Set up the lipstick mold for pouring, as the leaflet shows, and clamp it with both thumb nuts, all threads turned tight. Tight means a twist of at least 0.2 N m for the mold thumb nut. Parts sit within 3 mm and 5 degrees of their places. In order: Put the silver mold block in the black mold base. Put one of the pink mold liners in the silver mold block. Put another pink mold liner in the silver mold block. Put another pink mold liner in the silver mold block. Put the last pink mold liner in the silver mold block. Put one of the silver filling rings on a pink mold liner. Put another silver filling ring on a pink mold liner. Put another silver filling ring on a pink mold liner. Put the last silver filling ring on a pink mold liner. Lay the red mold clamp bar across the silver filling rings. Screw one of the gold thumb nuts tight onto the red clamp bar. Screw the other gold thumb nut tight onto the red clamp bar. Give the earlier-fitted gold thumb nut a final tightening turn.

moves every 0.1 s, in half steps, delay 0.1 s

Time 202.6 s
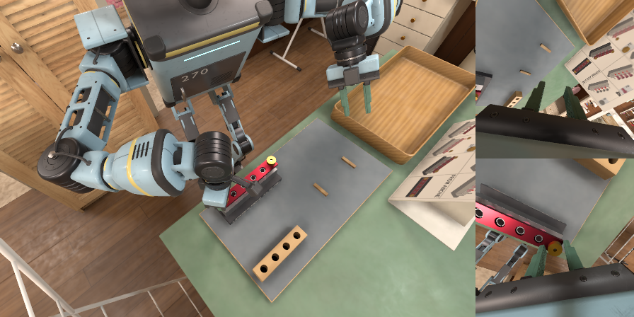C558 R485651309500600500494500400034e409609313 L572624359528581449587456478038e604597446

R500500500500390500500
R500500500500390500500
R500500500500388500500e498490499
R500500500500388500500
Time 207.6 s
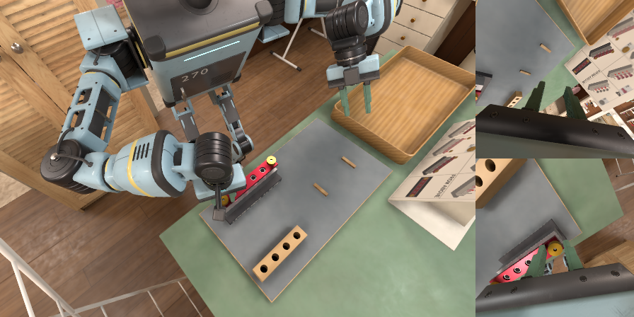C558 R485651309500600500409500459034e409611313 L572624359528581449587456478038e604597446

R500500500500390500500
R500500500500388500500
R498500499500388500500
R498500499500390500500
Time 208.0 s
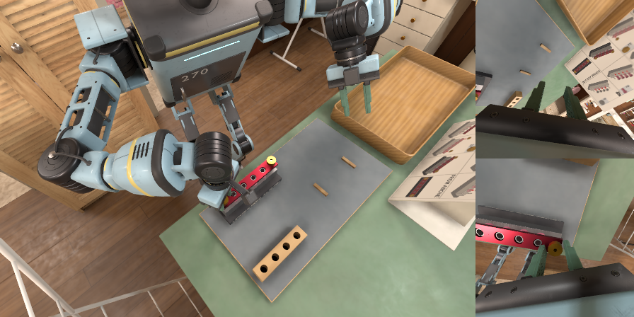C558 R485651309501600500479500402034e409610313 L572624359528581449587456478038e604597446

R500500500500388500500
R502500501500388500500
R500500500499390502500
R500500500499388502500
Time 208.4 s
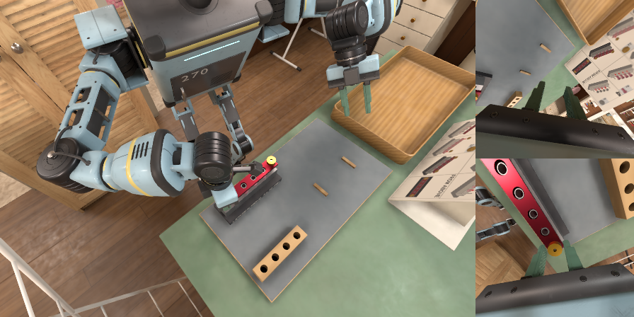C558 R485651309501600500549499413034e409609313 L572624359528581449587456478038e604597446

R500500500502388501500
R500500500502388501500e498490499
R501500498500390500500
R500500500500388500500
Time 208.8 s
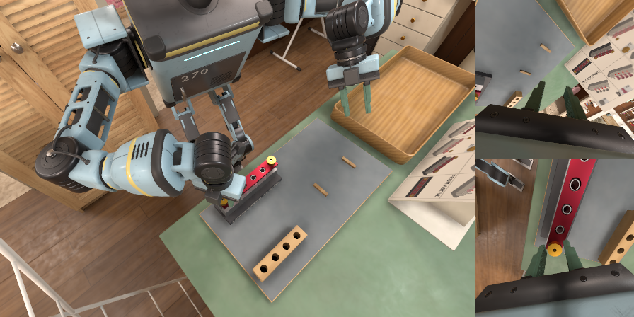C558 R485651309501600500598499478034e409608313 L572624359528581449587456478038e604597446

R500500500500388500500
R500500500500388500500
R500500500500394500500
R500500500499424502500
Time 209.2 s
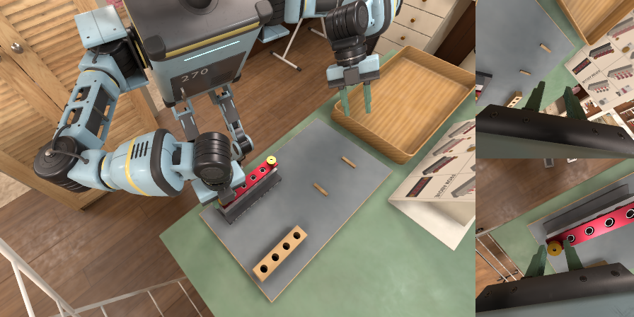C558 R485651309501600500582499558034e408608313 L572624359528581449587456478038e604597446

R500500500499454502500
R500500500500480500500
R500500500500494500500
hold
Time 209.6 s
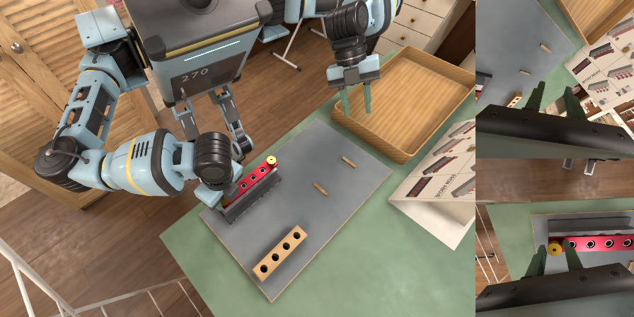C558 R485651309501600500561500579034e409608313 L572624359528581449587456478038e604597446

R500500500500500500466
hold
hold
hold
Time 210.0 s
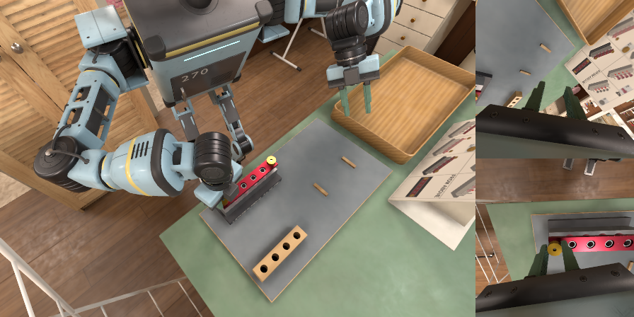C558 R485651309501600500560500580026e409608313 L572624359528581449587456478038e604597446

hold
hold
hold
hold
R500502500
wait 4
R500502500500526500500
R500502500500554500500
R500502500500580500500
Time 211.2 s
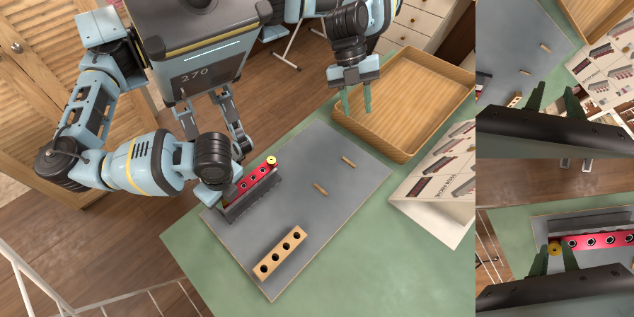C558 R485651309501600500570500571026e409608313 L572624359528581449587456478038e604597446

R500502500500600500500e500498500
R502502501500610500500
R502502501500614500500
R502502501501612498500
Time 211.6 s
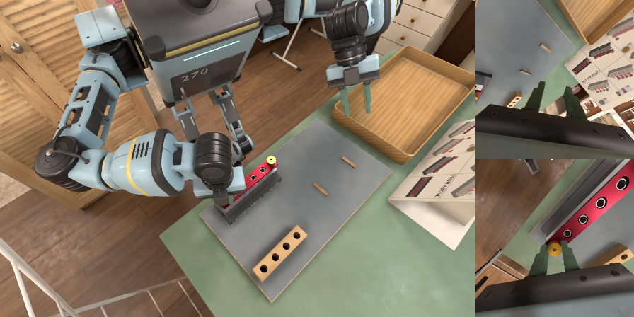C558 R485651309500600500600500504026e409608313 L572624359528581449587456478038e604597446

R502502501498610499500
R502502501498612499500
R502502501499612497500e500502500
R502502501499612497500
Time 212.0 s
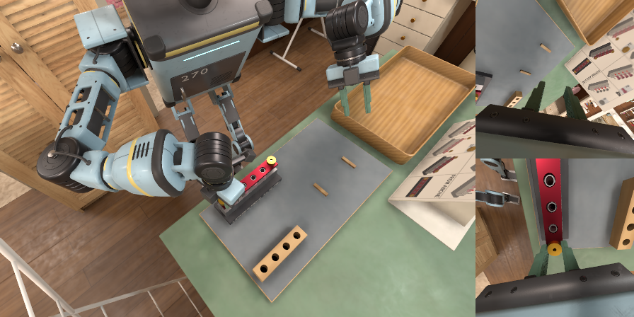C558 R485651309500600500570500429026e409609313 L572624359528581449587456478038e604597446

R502502501499612497500
R502502501499612497500
R502502501498610499500e500498500
R502502501500612500500
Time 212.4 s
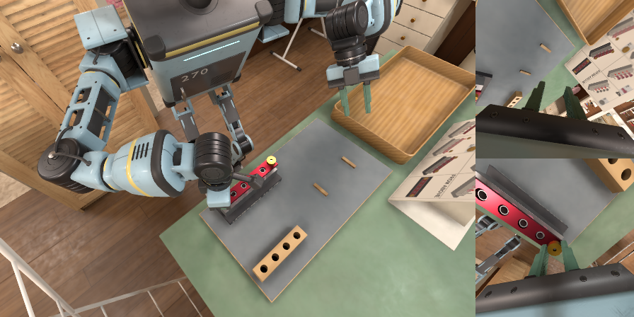C558 R484651309500600500495500400026e409610313 L572624359528581449587456478038e604597446

R502502501500612500500
R502502501498610499500
R502502501498612499500
R502500501500612500500
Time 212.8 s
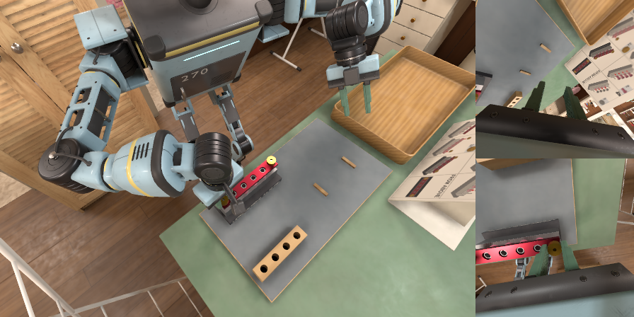C558 R485651309500600500423500437026e409610313 L572624359528581449587456478038e604597446

R502500501500612500500
R502500501500612500500e498496499
R502500501500608500500
R502500501500590500500
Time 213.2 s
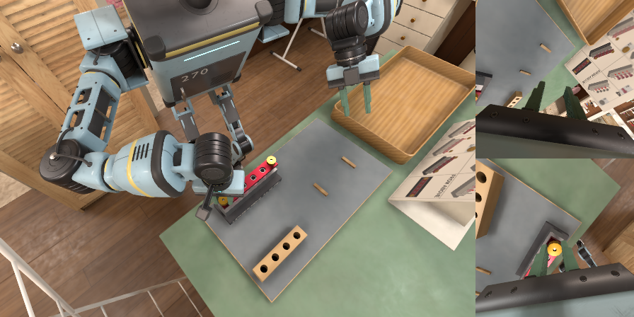C558 R485651309500600501401500515026e409611313 L572624359528581449587456478038e604597446

R500500500500566500500
R500500500500538500500
hold
hold
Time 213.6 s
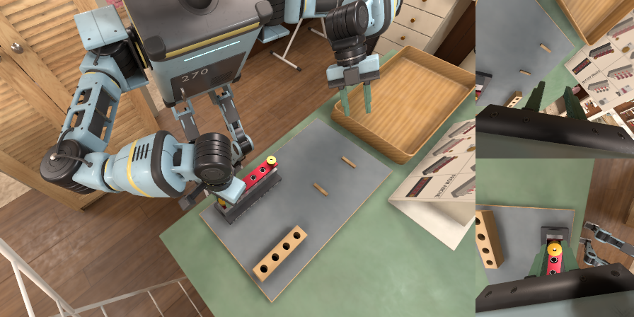C558 R485651309500600501416500553026e409611313 L572624359528581449587456478038e604597446

hold
R500500500500470500510
R500500500500436500508
R500500500500412500500
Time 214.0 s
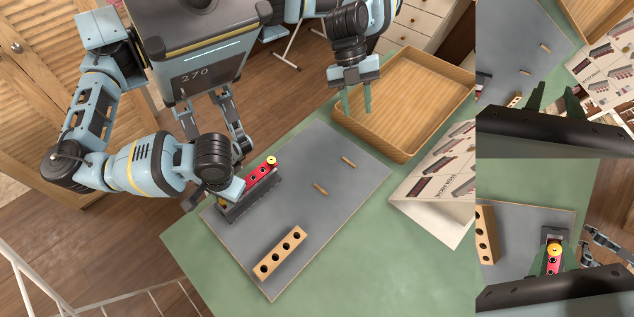C558 R485651309500600501408500540033e409611313 L572624359528581449587456478038e604597446

R500500500500398500500
R500500500500390500500
R500500500500388500500
R500500500500388500500
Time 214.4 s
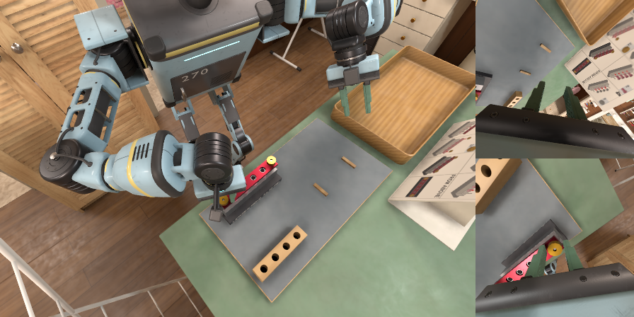C558 R485651309500600500410500456034e409611313 L572624359528581449587456478038e604597446

R500500500500390500500
R500500500500388500500
R500500500500388500500
R500500500500388500500e498490499
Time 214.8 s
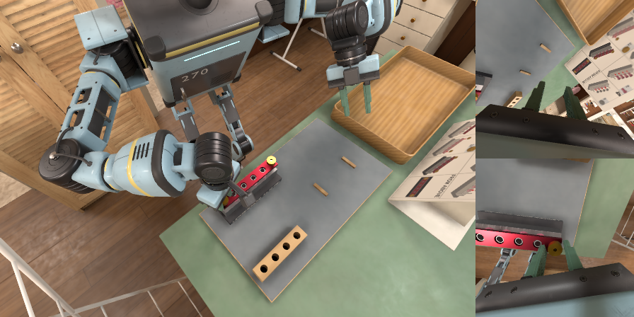C558 R485651309500600500463500407034e409610313 L572624359528581449587456478038e604597446

R500500500500388500500
R500500500500390500500
R500502500500388500500
R501500498500386500500
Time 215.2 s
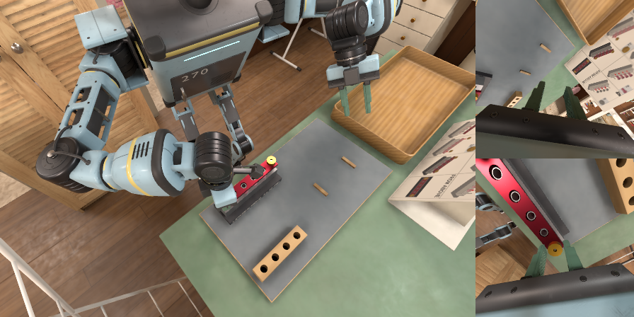C558 R485651309501600500552499415034e409609313 L572624359528581449587456478038e604597446

R500500500502388501500
R500500500502388501500
R500500500500388500500
R500500500500390500500
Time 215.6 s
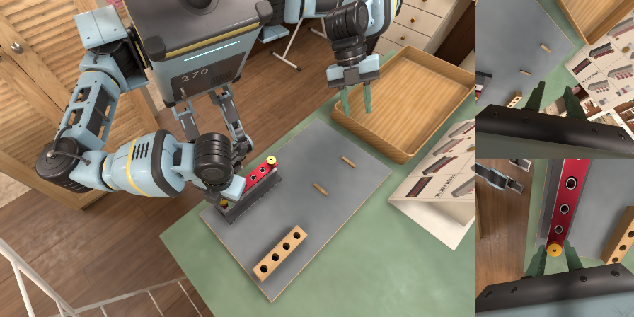C558 R485651309501600500596499472034e409609313 L572624359528581449587456478038e604597446

R500500500500388500500
R500500500500388500500
R500500500500392500500e498490499
R500500500500406500500
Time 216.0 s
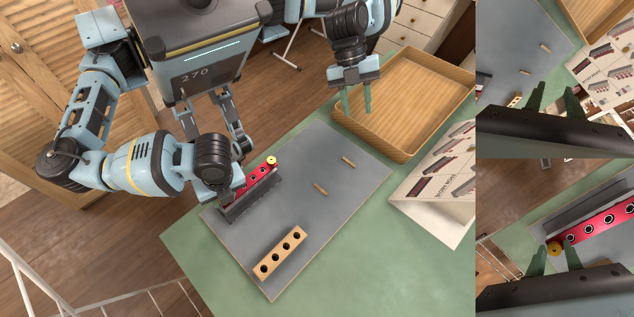C558 R485651309501600500585499552034e409609313 L572624359528581449587456478038e604597446

R500500500500424500500
R500500500500456500500
R500500500500484500500
hold
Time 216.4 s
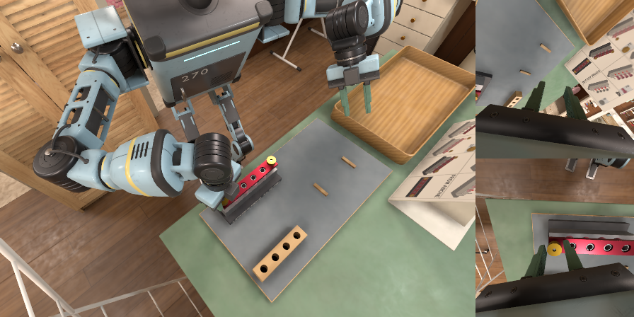C558 R485651309501600500553499585034e408608313 L572624359528581449587456478038e604597446

R500500500500500500466
hold
hold
hold
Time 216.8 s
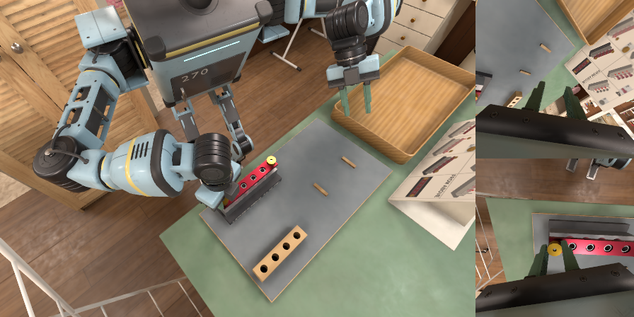C558 R485651309501600500553499585026e408608313 L572624359528581449587456478038e604597446

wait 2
R500500500500532500500
R500500500500564500500
R500500500500588500500
R500500500500602500500
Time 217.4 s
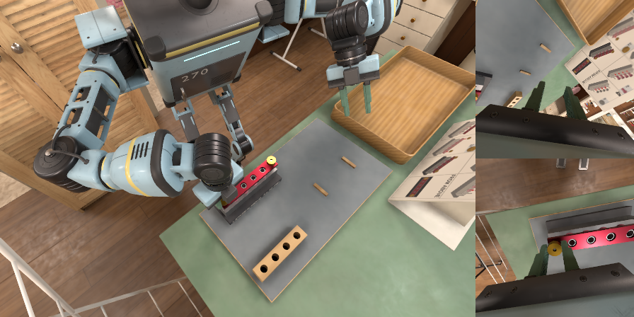C558 R485651309501600500576499564026e408608313 L572624359528581449587456478038e604597446

R500500500500610500500
R502500501500610500500
R502500501500612500500e500496500
R502500501500614500500
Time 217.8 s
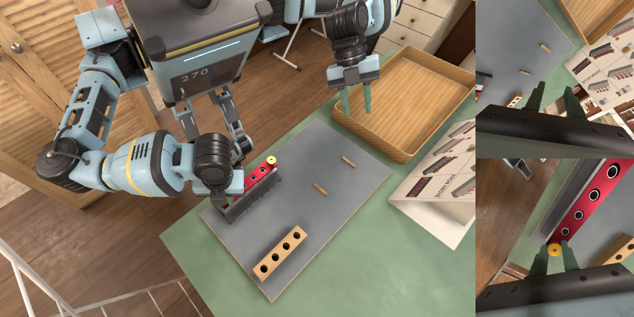C558 R485651309501600500599499489026e409609313 L572624359528581449587456478038e604597446

R502500501500612500500
R502500501500606500500
R502500501500580500500
R502500501500554500500
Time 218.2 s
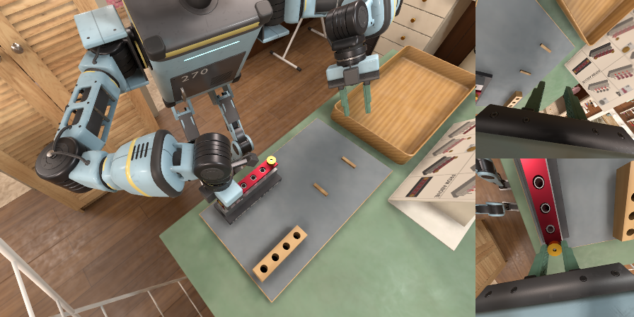C558 R485651309501600500558500418026e409609313 L572624359528581449587456478038e604597446

R502500501500542500500
R502500501500538500500
R500500500500500500500
hold
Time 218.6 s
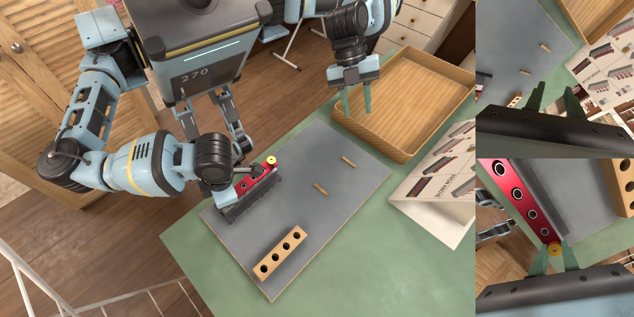C558 R485651309500600500538500408026e409609313 L572624359528581449587456478038e604597446

hold
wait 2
R500500500500500500500
R498500499500514500500
R498498499500532500500
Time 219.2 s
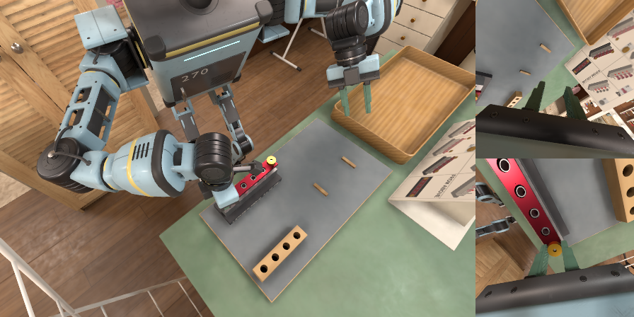C558 R485651309500600500543500410026e409609313 L572624359528581449587456478038e604597446

R500498500500556500500
R500498500500574500500
R500498500500582500500
R500498500500582500500
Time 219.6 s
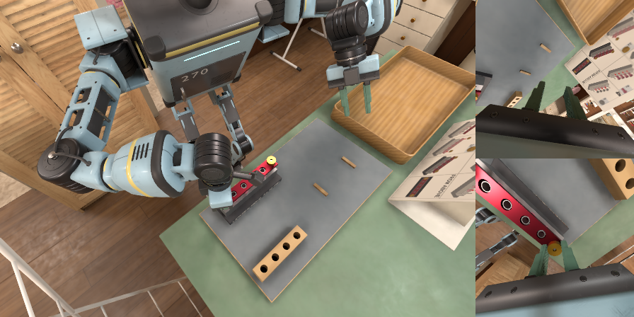C558 R484651309500600500508500400025e409610313 L572624359528581449587456478038e604597446

R500498500500552500500
R500498500498520499500
hold
hold
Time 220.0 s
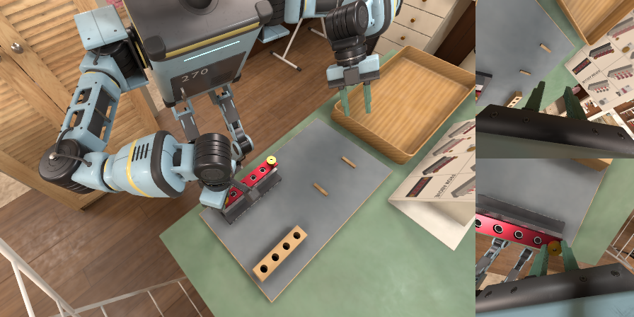C558 R484651309500600500471500404025e409611313 L572624359528581449587456478038e604597446

R500498500500502500500
hold
R500498500500502500513
hold
hold
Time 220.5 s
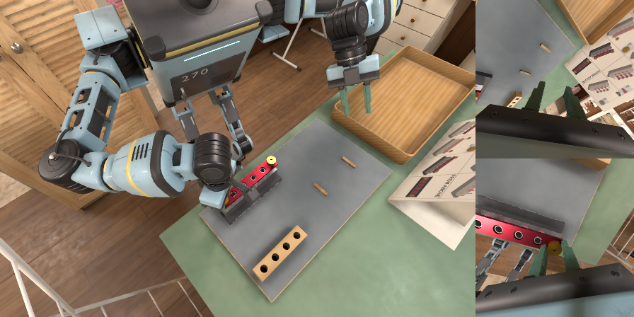C558 R485651309501600500470500405035e409611313 L572624359528581449587456478038e604597446

hold
R500490500
R502470501e501472498
R511456510500492500506e511462498
R526456522500476500500e528464500
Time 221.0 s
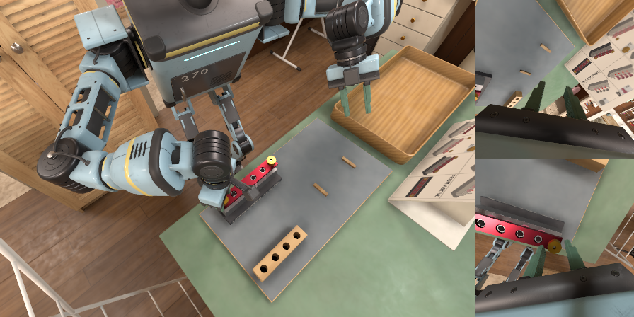C558 R485648309501600500470501405038e409608313 L572624359528581449587456478038e604597446

R538472535500466500500e538464501
R543488539500462500500e544468503
R543500539500462500500
R544500537500462500500
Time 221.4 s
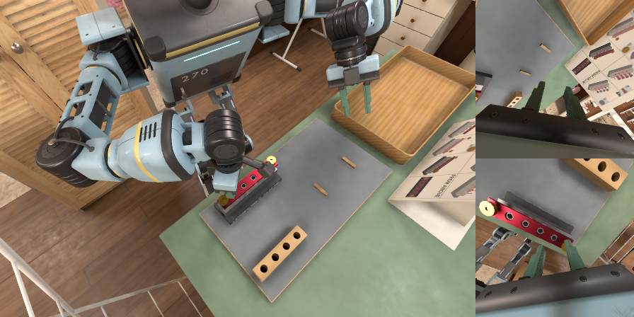C558 R492642316500600500491500400038e416601313 L572624359528581449587456478038e604597446

R542502537500462500500
R543502539500462500500
R543502539500462500500
R543502539500462500500
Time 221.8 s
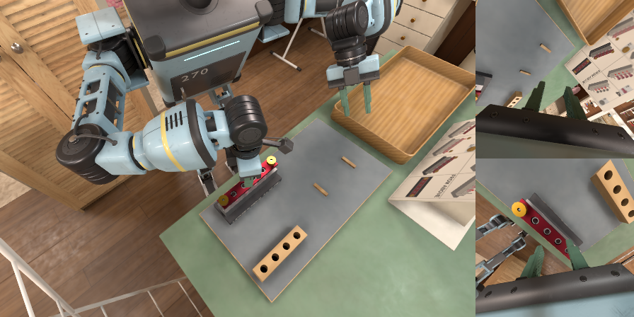C558 R501642324500600500520500402044e426600314 L572624359528581449587456478038e604597446

R541502539500462500500
R543502539500462500500
R540502536500464500500
R536502535500466500500
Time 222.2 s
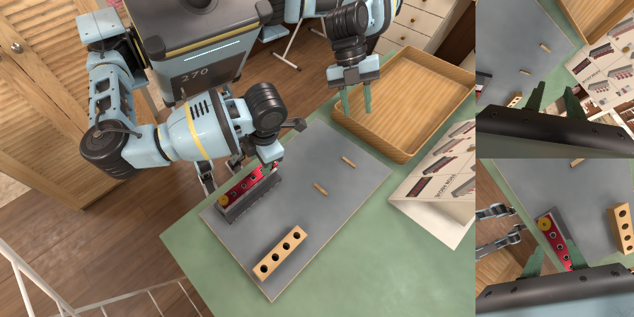C558 R511643332500600500547500412044e436600317 L572624359528581449587456478038e604597446

R529500526501474498500
R518500515501484498500
R508500507
R503500503500498500500
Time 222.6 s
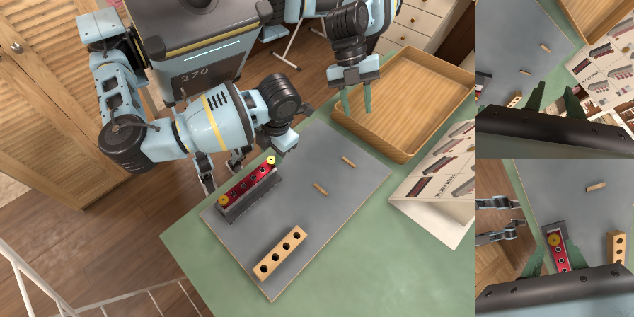C558 R517643338501600500564500423044e443600320 L572624359528581449587456478038e604597446

hold
R500500500
hold
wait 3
R500514500
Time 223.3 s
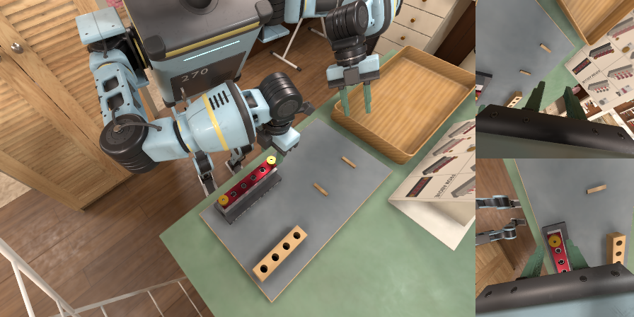C558 R517643339501600500565500424044e444600320 L572624359528581449587456478038e604597446

R500526500
R500532500
R502530501500502500500
R502524501
